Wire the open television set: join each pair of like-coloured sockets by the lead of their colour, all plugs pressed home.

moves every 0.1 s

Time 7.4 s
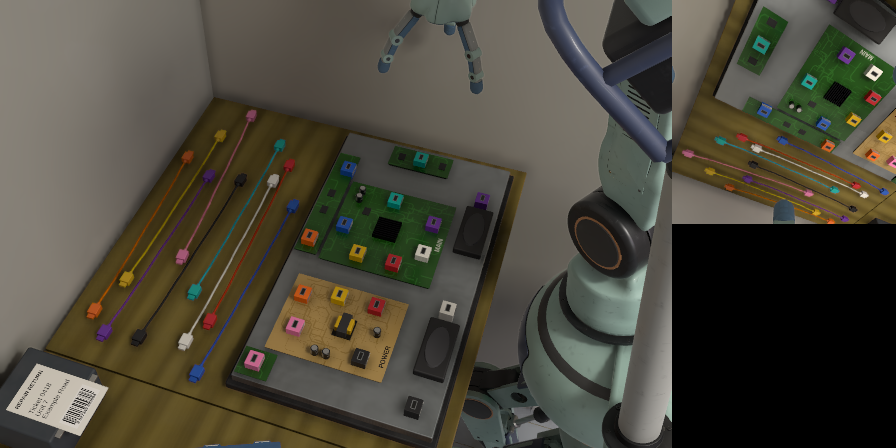C550 R541698496500600500467500406142t500418647i571541647m429541647e589615426

hold
R500497500
R500490500e500491500
R499482500e501481500
R498476501e501476500
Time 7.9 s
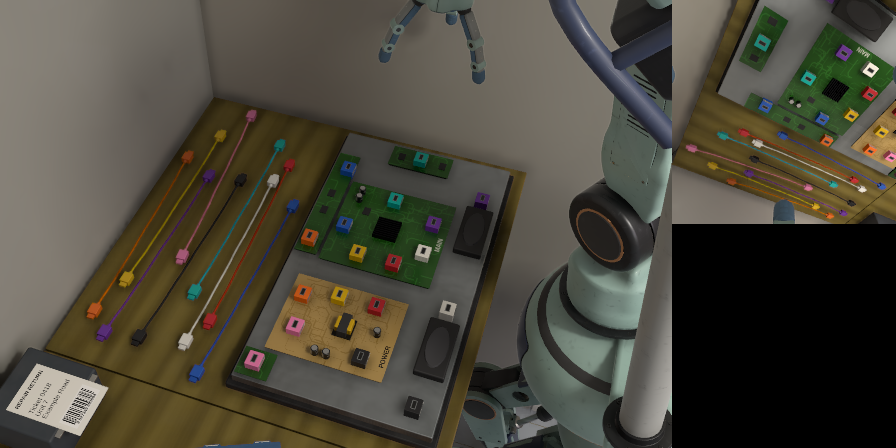C550 R541692496500600500467500406142t500418647i571541647m429541647e589612425

R498475501500500500500e501477500
R500476500e501477500
R500480499e501477501
R500484500e500477502
R500492500e499479503
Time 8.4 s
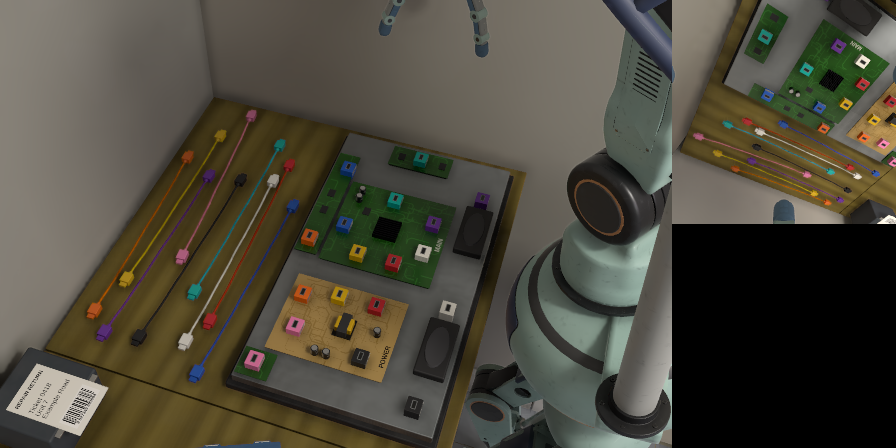C550 R540680496499600500467500406142t500418647i571541647m429541647e589599426

R501499500
hold
hold
hold
R500498500500500500500
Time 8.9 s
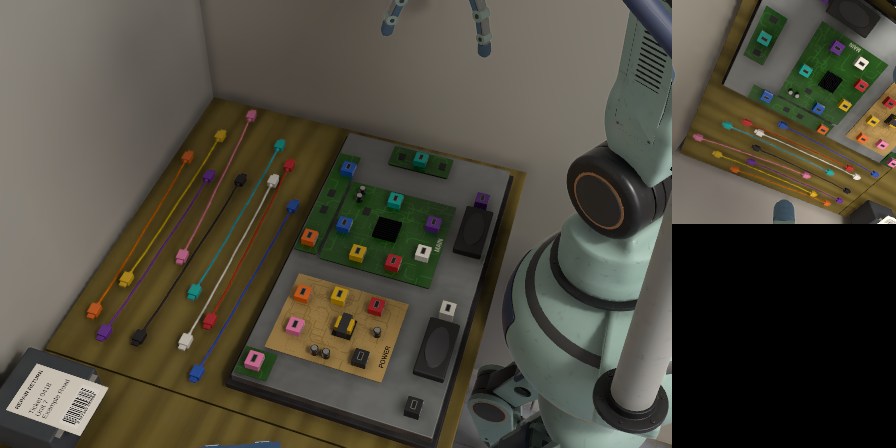C550 R541681496500600500467500406142t500418647i571541647m429541647e589596426

R494502499499504500500t500511500i491495500m509495500
R486508497496513500500t500512500i490494500m510494500
R478514494494521500500t500511500i491495500m509495500
R473518493493527500500t500507499i491495499m509495499
R470519493492529500500t500506500i491495500m509495500
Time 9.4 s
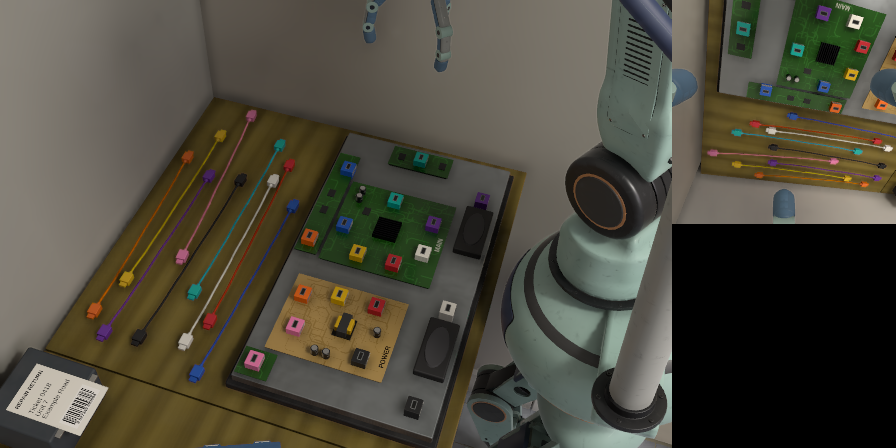C550 R531687493499600491437492423117t500433647i557533647m443533647e584597433

R469519492492529499500t500505500i491495500m509495500
R470519492492529498500t500506500i490494500m510494500
R470519492491530498500t500507500i490494500m510494500
R470519492491530497500t500508500i490494500m510494500
R470519492491529496500t500508500i490494500m510494500
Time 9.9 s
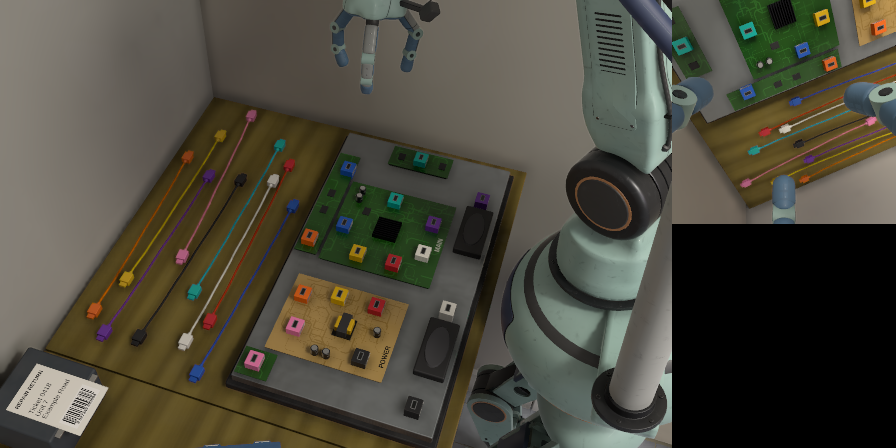C550 R514698488496597477405488470088t500443647i543525647m457525647e573601444

R470519492491528495500t500508500i490494500m510494500
R470519492491529494500t500508500i490494500m511494500
R469519492490529493500t500508500i489494500m511494500
R469519492490528492500t500511500i489494500m511494500
R470519492490527492500t500512500i489494500m511494500
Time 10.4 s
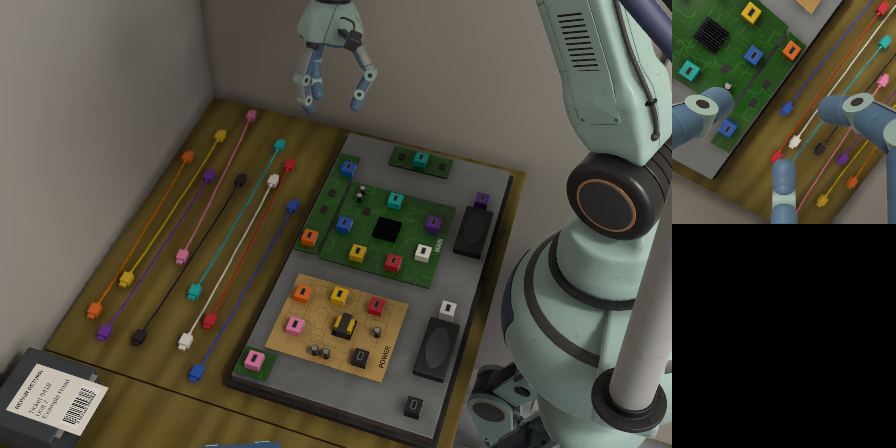C550 R497708483493592463403502523055t500457647i528516647m472516647e560608454

R470520492490528491500t500512500i495497500m505497500
R470519492490528490500t500512500i495497500m505497500
R469520492490527489500t500513500i496498500m503498500
R469520492490527489500t500503499i494496498m506496498
R469520492489526488500t500514494i480488490m520488490
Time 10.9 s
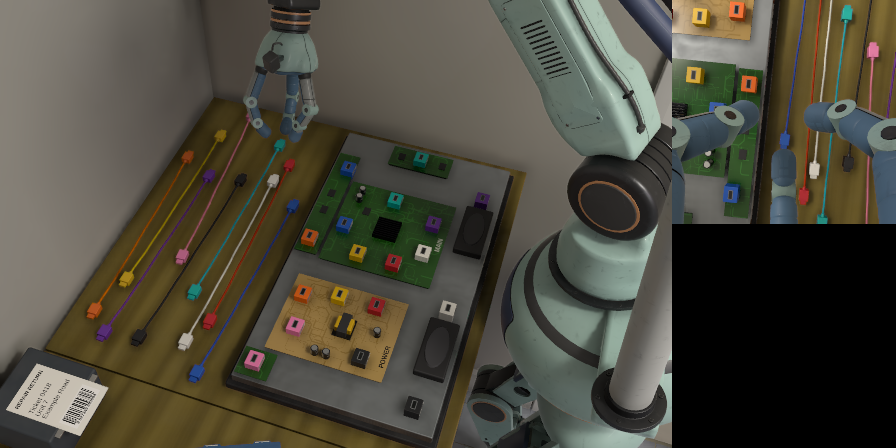C550 R480719478490586450429529565032t500472646i519511646m481511646e546619462

R470519492489525487500t500504499i495497498m505497498
R470520492489526486500t500515495i486492493m514492493
R470519492489525486500t500497503i510506505m490506505
R470519492489524485500
R469520492489524484500m488507505
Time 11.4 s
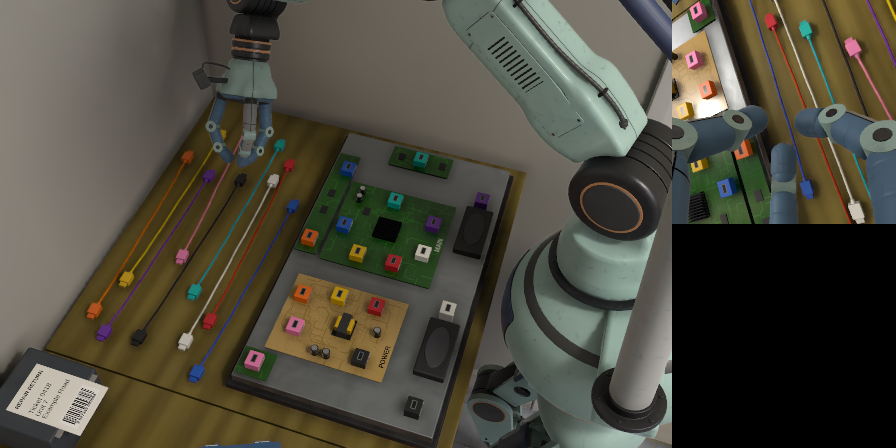C550 R464730473488577438476558578025t500478646i517510646m483510646e534634468

R469520492488523483500
R470520492488522483500
R470520493489522483500i501501500
R472518493490520484500
R477514494491516486500
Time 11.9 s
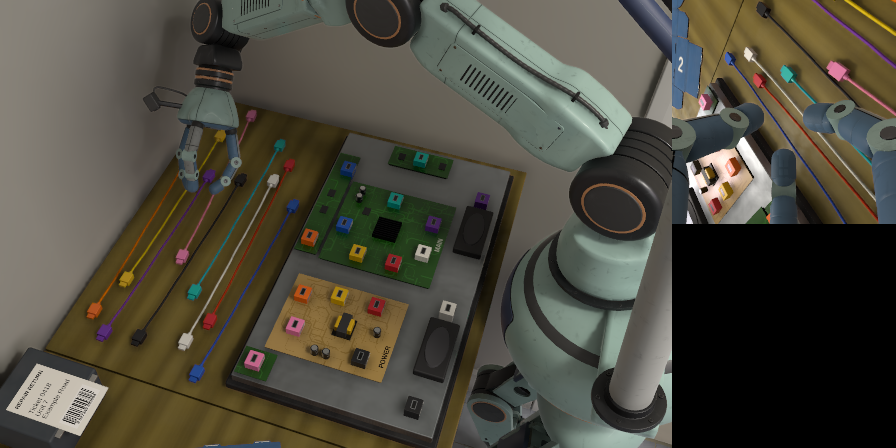C550 R449739468486569429523572565031t500476647i520512647m480512647e523654471

R485510496494511491500
R493505498497505496500
hold
hold
hold
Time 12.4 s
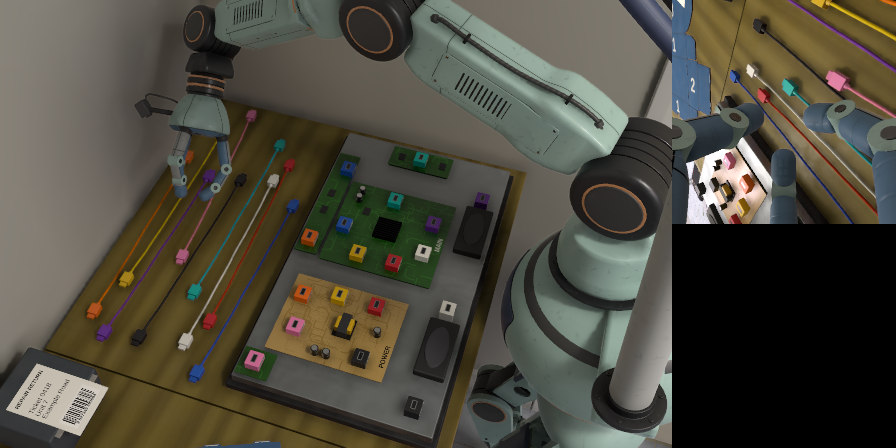C550 R445741467485566426535573558031t500476647i520512647m480512647e520660472

B498504500
B494511500
B490519500
B486526501
B484530501
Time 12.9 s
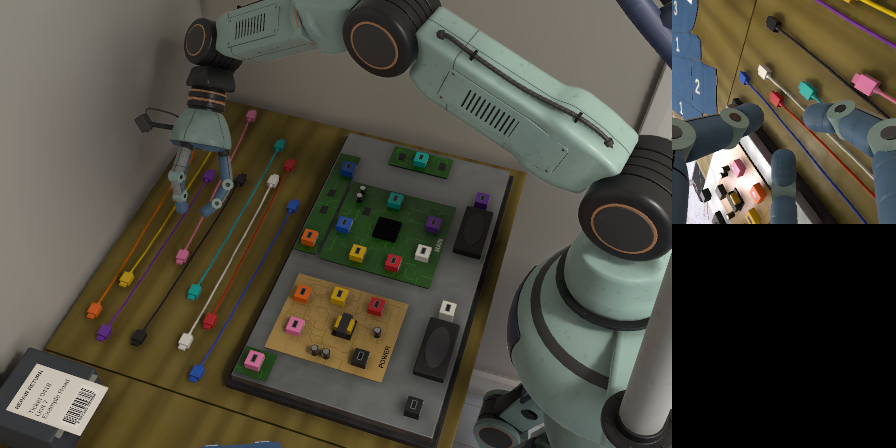C550 R447742457485566426535573558031t500476647i520512647m480512647e522660464

B485529500
B486526500
B489521500
B493514500
B497506500
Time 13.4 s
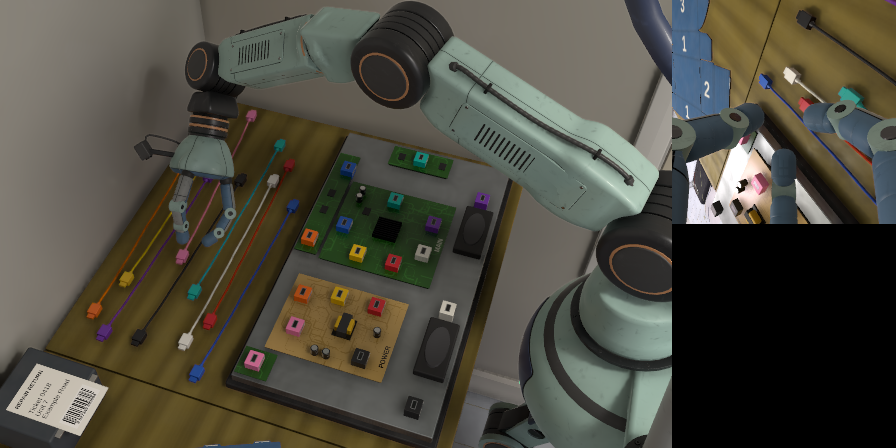C550 R449741443485566427535573559031t500476647i520512647m480512647e524660449

hold
hold
hold
hold
hold
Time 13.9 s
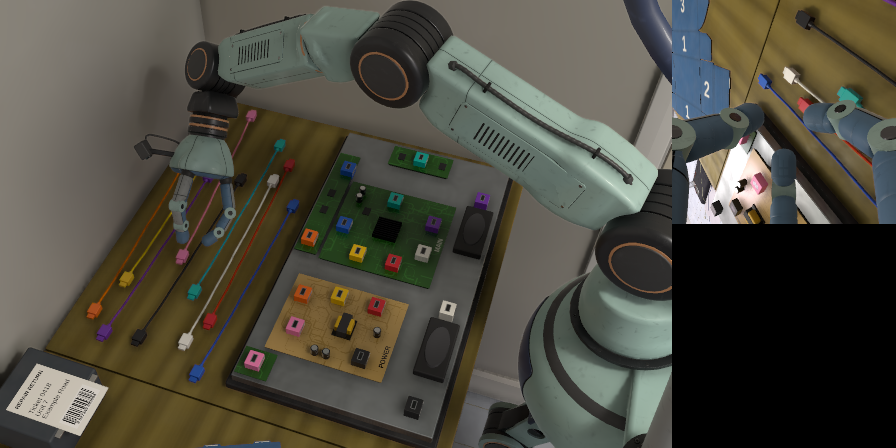C550 R448741444485566427535573559031t500476647i520512647m480512647e524660449

hold
hold
R499515500
R499529499
R499535499
R499534500
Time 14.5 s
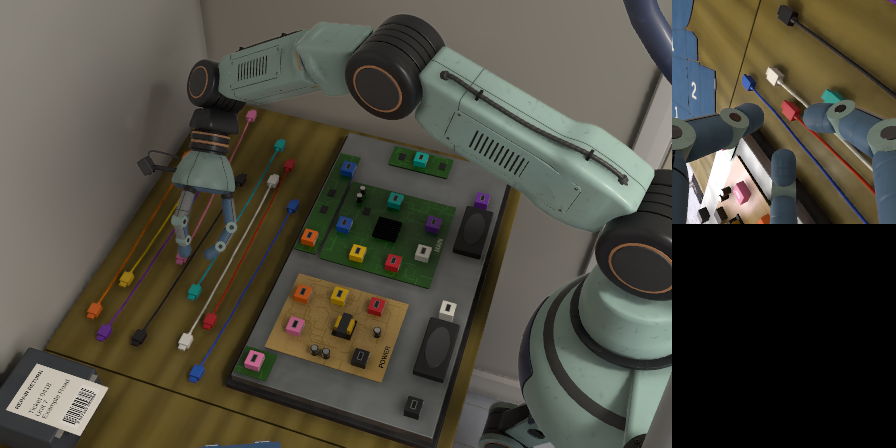C550 R448751444485566426535573558031t500476647i520512647m479512647e522667450

R499535500500501500500
R498532499
R499520499
hold
hold
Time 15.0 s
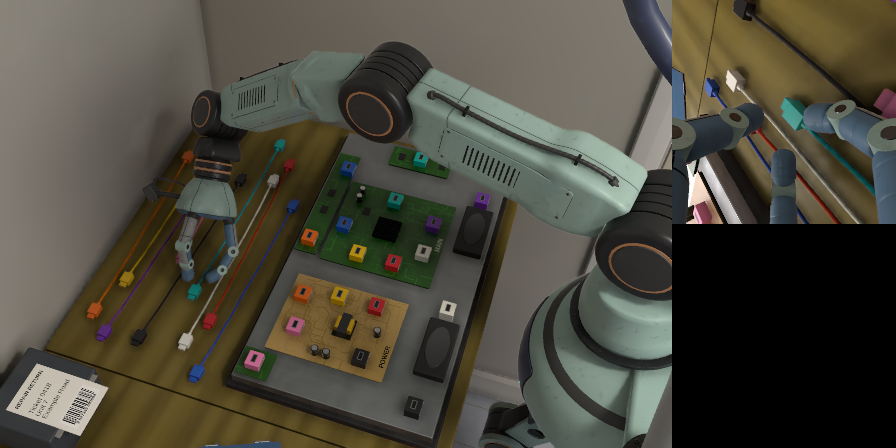C550 R447764443485566426536573558031t500476647i520512647m479512647e520677451

hold
R501487502
R501477504
R501484503501500499500
R501501500501500499500
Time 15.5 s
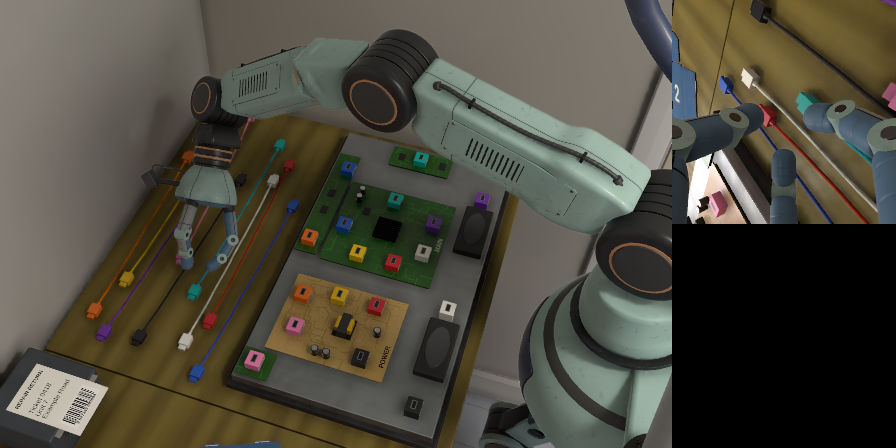C550 R448758445484566427536573558031t500476647i520512647m479512647e521672451

R499514498
R499519496501500500500
R499513497
hold
hold
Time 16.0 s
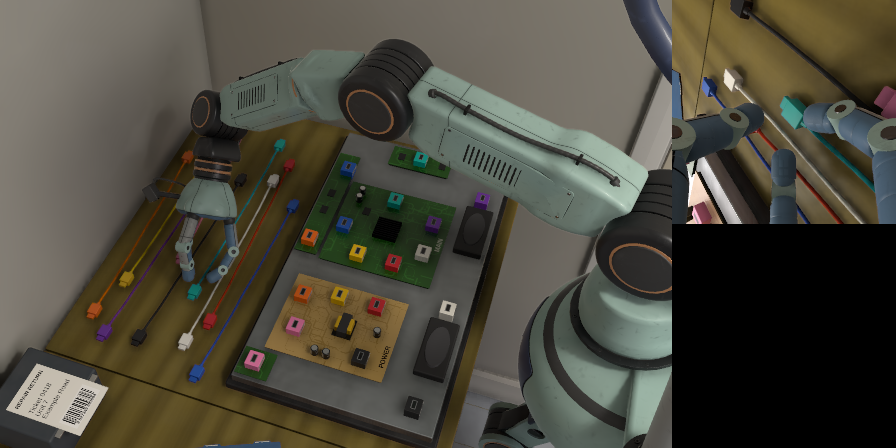C550 R448764443485567428536572559031t500476647i520512647m479512647e520676450

hold
hold
R500487502
R501477504
hold
R501501501499500500500
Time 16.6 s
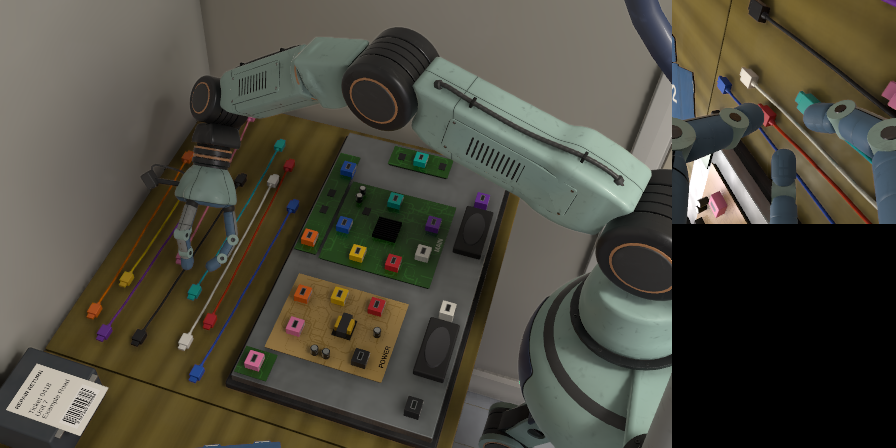C550 R448758445485568428536572560031t500476647i520512647m479512647e521671450

R499514498
R499519496
R499513497
hold
R500500500
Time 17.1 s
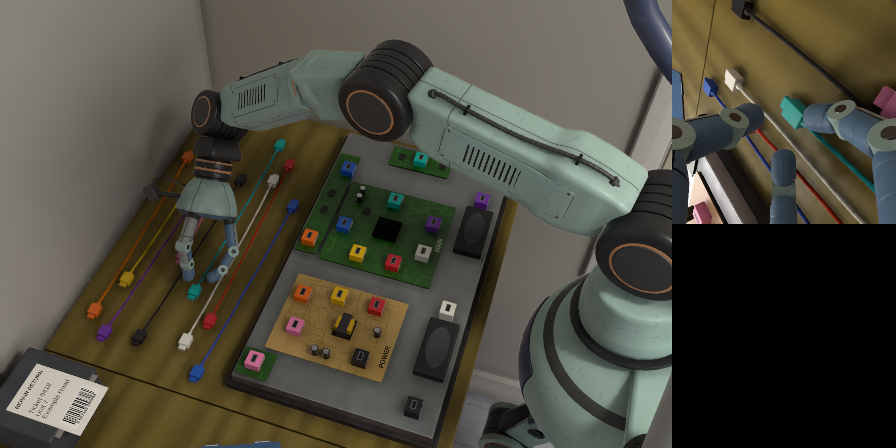C550 R448764443485567427536572559031t500476647i520512647m479512647e520676451

hold
R500498500
R500487502
R501478503
R501486502
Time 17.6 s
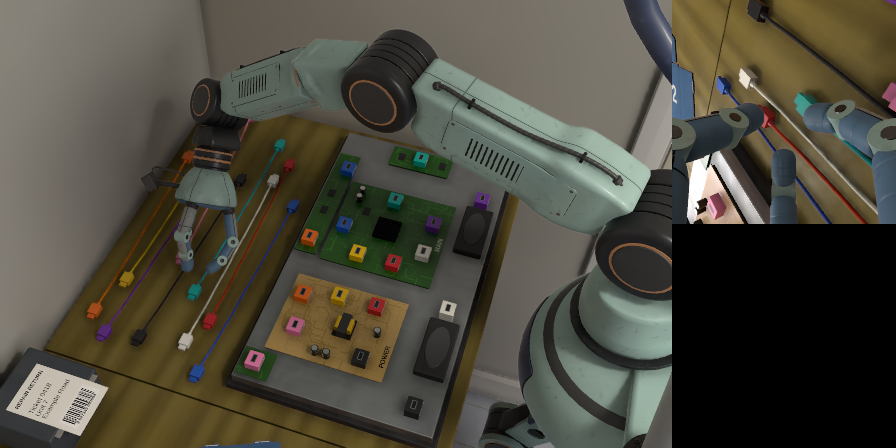C550 R448758444484567427536572559031t500476647i520512647m479512647e521672451

R500501500
R499514498501500499500
R499519497
R500513497500500500500
R500505499
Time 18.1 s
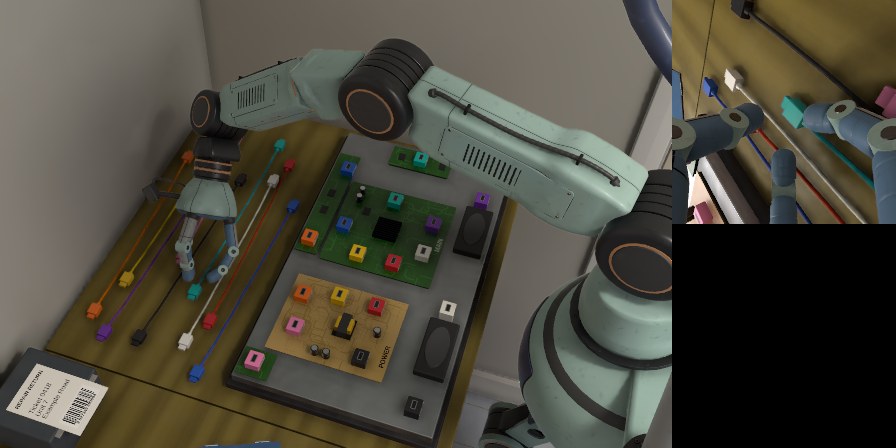C550 R448764443485567428536572559031t500476647i520512647m479512647e520675450

hold
hold
R500487502
R501477504
R501484503
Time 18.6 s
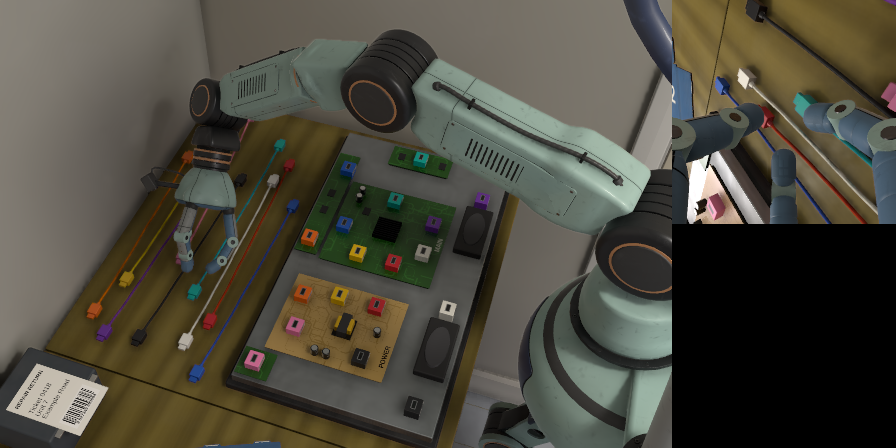C550 R448758444485568428536572559031t500476647i520512647m479512647e521672450

R500500501
R499513498
R499519496
R499514497
hold
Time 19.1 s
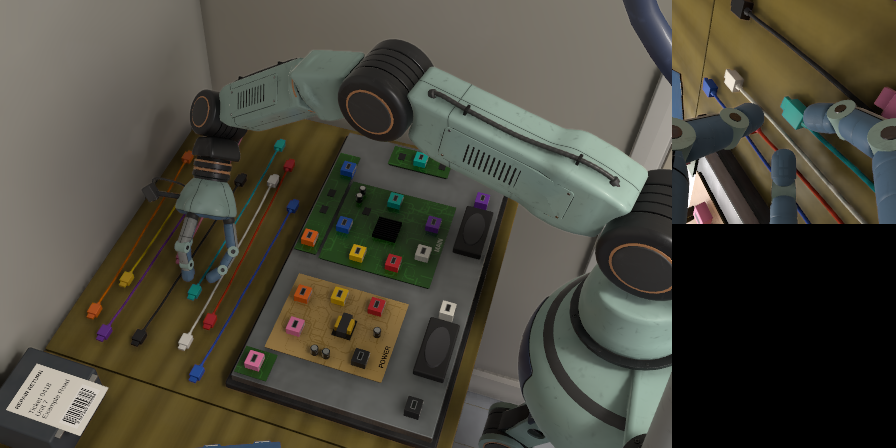C550 R448764443485567428536572559031t500476647i520512647m479512647e520676450

hold
hold
R501487502
R501477504
R502485503
R501501501
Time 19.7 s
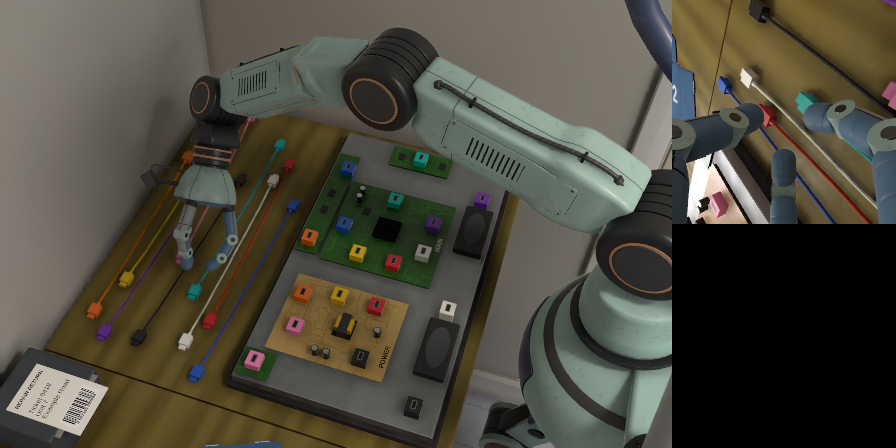C550 R448758444485568428536572559031t500476647i520512647m479512647e521671450

R499513498499500501500
R499519496
R500514497500500500500
R500505499
hold
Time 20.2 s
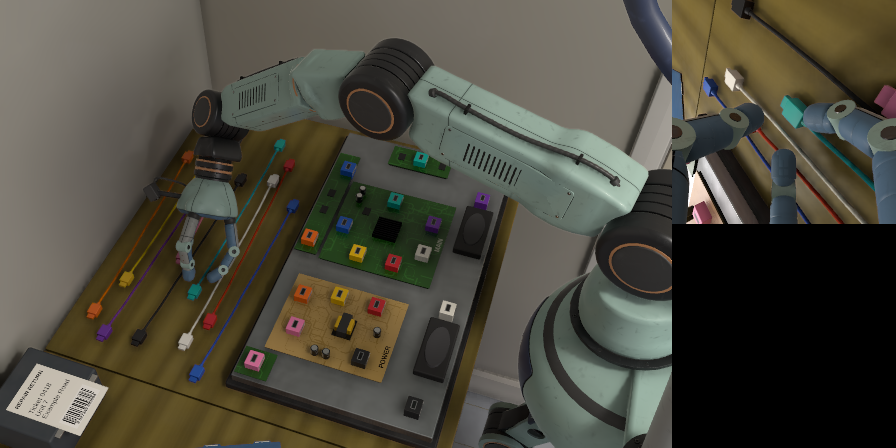C550 R448764443484567427536572559031t500476647i520512647m479512647e520675451

hold
R499505501499499500500t500505500i496497500m504498500
R498510502
R499511501t500505500i496497500m504498500
R500509500t500505500i496498500m504497500
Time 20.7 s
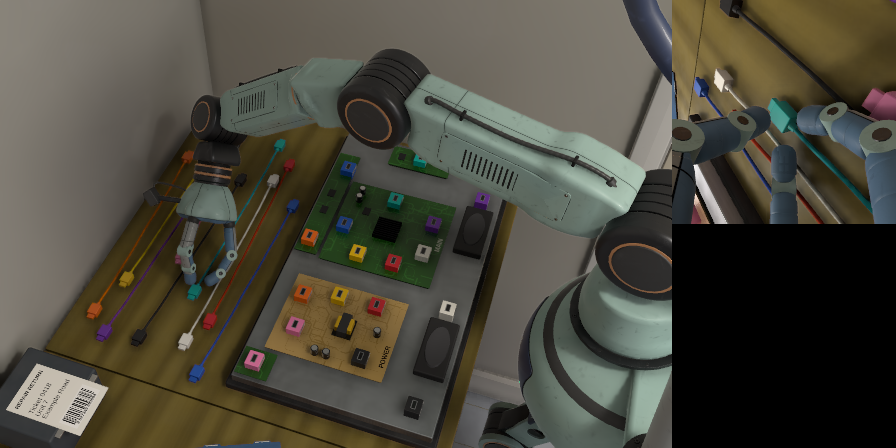C550 R447768444485566427535573559021t500482647i516508646m483510647e520680451

R500507500t500505500i496498500m504497500
R500507500t500505500i496499501m504497500
R500506499t500505500i496501501m505498500
R500505499t500505500i497502502m505498500
R500505499t500505500i497502502m505499500
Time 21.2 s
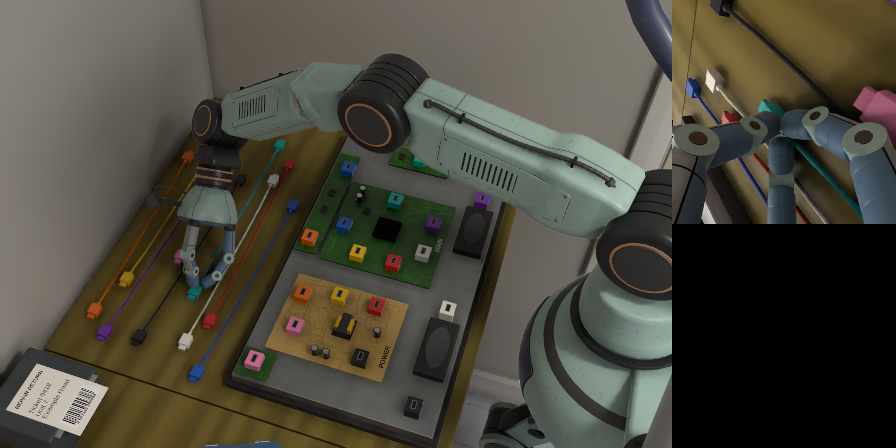C550 R447770444485566427535573559005t500489647i509501645m489504646e520682451

Rt500505500i497502502m505499500
Rt500500499i496502501m505499500
R500505498t500500499i495501501m506499500
Ri495501501m502501500
R500503498i494501500
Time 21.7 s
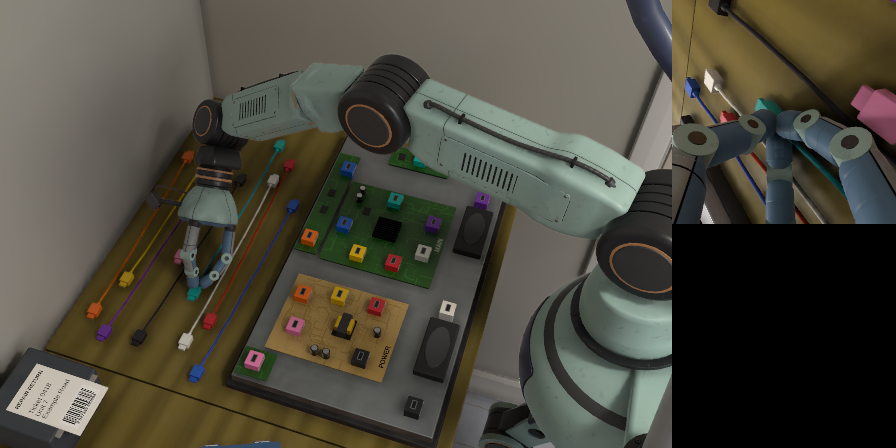C550 R447770444485566427535573559003t500487648i506499647m491501647e520683451

R500500498t500506498i495502498m507500498
R500497498t500509496i491500495m511498495
R500493499m511497495
R500490500
R500486500
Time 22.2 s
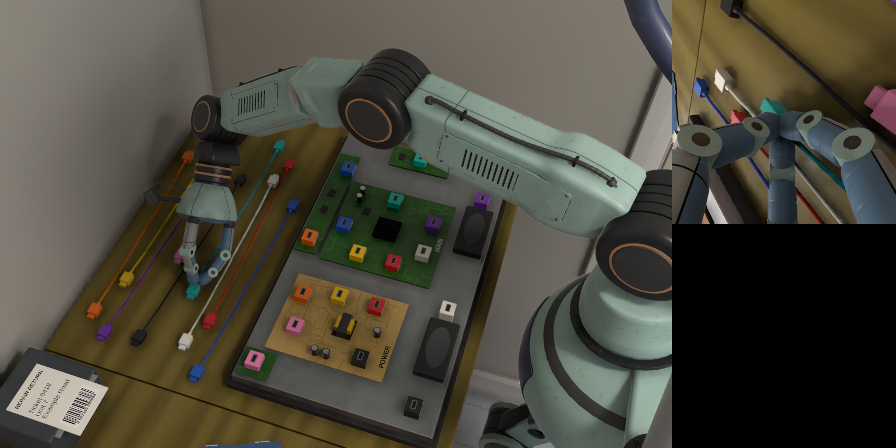C550 R447767444485566427535573559000t500490647i506500647m493503647e520680451

R500483500
R500483500
R500488500
R500493500
hold
